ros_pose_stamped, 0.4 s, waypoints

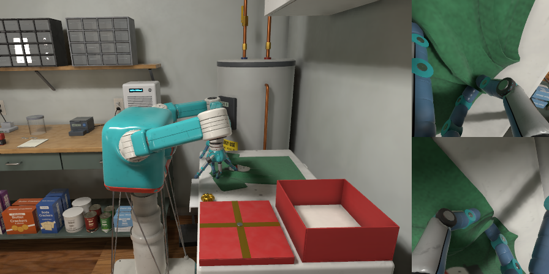R 353 -105 13, 0 0 -100, -37 93 0, 12, tips 0 -10 123, 96 0 109, 0 16 123, -96 0 109. L 353 87 13, 1 -1 -100, -47 -88 0, 1, tips 0 3 123, 81 0 120, 0 -12 123, -81 0 120. Base. Camera 306 -1214 529, 0 96 -29, 100 -1 -2
right_pose: {position: {x: 0.3531, y: -0.1055, z: 0.0135}, orientation: {x: -0.187, y: 0.982, z: 0.000, w: 0.002}}
right_gripper: {position: 0.0117}
right_thumb: {thumb_x: 0.0000, thumb_y: -0.0095, thumb_z: 0.1227}
right_index: {index_x: 0.0962, index_y: 0.0000, index_z: 0.1087}
right_middle: {middle_x: 0.0000, middle_y: 0.0155, middle_z: 0.1228}
right_ring: {ring_x: -0.0958, ring_y: 0.0000, ring_z: 0.1089}
left_pose: {position: {x: 0.3528, y: 0.0871, z: 0.0133}, orientation: {x: 0.970, y: -0.241, z: 0.006, w: 0.002}}
left_gripper: {position: 0.0010}
left_thumb: {thumb_x: 0.0000, thumb_y: 0.0026, thumb_z: 0.1229}
left_index: {index_x: 0.0807, index_y: 0.0000, index_z: 0.1202}
left_middle: {middle_x: 0.0000, middle_y: -0.0117, middle_z: 0.1229}
left_ring: {ring_x: -0.0807, ring_y: 0.0000, ring_z: 0.1202}
base: {forward: 0.0000, left: 0.0000, turn_left: 0.000}

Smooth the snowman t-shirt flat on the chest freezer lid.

right_pose: {position: {x: 0.3524, y: -0.1044, z: 0.0117}, orientation: {x: -0.187, y: 0.982, z: 0.000, w: 0.001}}
right_gripper: {position: 0.0000}
right_thumb: {thumb_x: 0.0000, thumb_y: -0.0023, thumb_z: 0.1233}
right_index: {index_x: 0.0966, index_y: 0.0000, index_z: 0.1085}
right_middle: {middle_x: 0.0000, middle_y: 0.0079, middle_z: 0.1234}
right_ring: {ring_x: -0.0961, ring_y: 0.0000, ring_z: 0.1088}
left_pose: {position: {x: 0.3527, y: 0.0878, z: 0.0105}, orientation: {x: 0.970, y: -0.242, z: 0.004, w: 0.002}}
left_gripper: {position: 0.0000}
left_thumb: {thumb_x: 0.0000, thumb_y: -0.0321, thumb_z: 0.0867}
left_index: {index_x: 0.0845, index_y: 0.0000, index_z: 0.1171}
left_middle: {middle_x: 0.0000, middle_y: 0.0321, middle_z: 0.0714}
left_ring: {ring_x: -0.0852, ring_y: 0.0000, ring_z: 0.1169}
